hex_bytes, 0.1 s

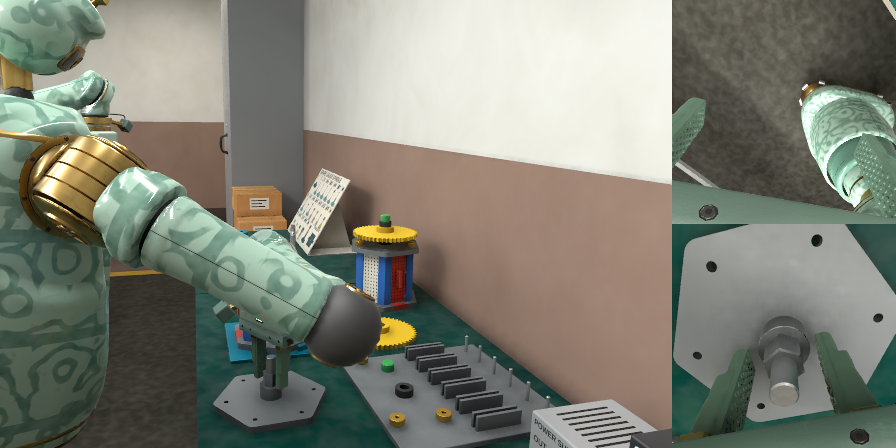R -105 437 840, 0 100 0, -74 0 67, 46. L -550 164 1240, -1 100 0, 75 1 -66, 110. Base. Camera 487, 0 20 98, 100 -1 0

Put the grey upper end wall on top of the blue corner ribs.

800800800800800800950800800800800800800000800800800
